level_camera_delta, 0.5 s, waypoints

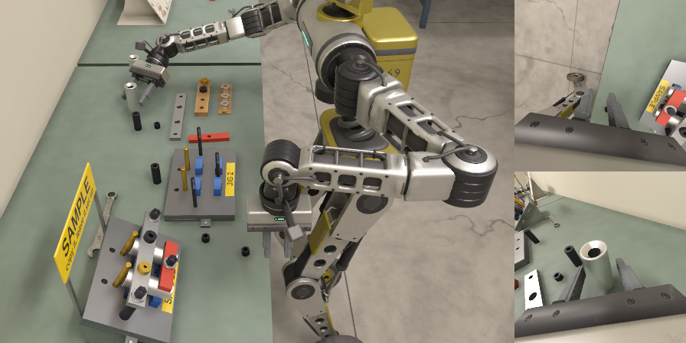R -372 874 1369, -44 43 -79, -88 0 48, 56. L 39 752 658, 0 100 0, -100 0 -2, 26. Base. Camera 924, 0 65 76, 100 0 0

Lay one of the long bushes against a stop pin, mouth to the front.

R503476498501500500469 L500500500 B500500500
